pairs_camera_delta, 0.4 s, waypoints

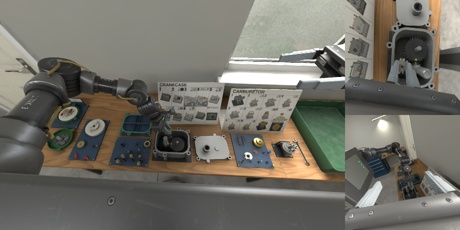R 309 -116 320, -96 1 28, 18 -77 61, 110. L -24 83 694, 40 58 71, -21 81 -55, 18. Base. Head 3 56. Camera 750, 0 -56 -83

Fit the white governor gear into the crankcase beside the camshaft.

R: position x=+0 y=+0 z=+0 | L: position x=+14 y=+9 z=+4 rotation rx=+0.0 ry=+2.3 rz=+2.6 grip=-5 | base forward=+0 left=+0 turn_left=+0.0 | head pan=-0.1 tilt=-0.1
